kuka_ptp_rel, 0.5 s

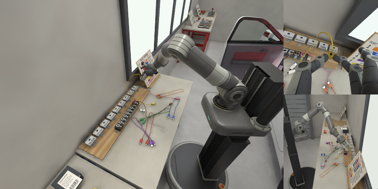R joints -3 51 -59 114 100 50 -42, 575 -426 249, 56 -32 -76, -22 -95 24, 12, tips 0 -19 176, 30 95 176, 0 16 177, -30 95 176. Torso joints 892. Base. Camera 528 639 951, 4 -76 -65, -100 -4 -1

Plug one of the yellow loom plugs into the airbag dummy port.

PTP_REL {A1 4.44, A2 18.58, A3 6.04, A4 -16.80, A5 26.89, A6 -6.30, A7 9.66}
GRIP(0.1)
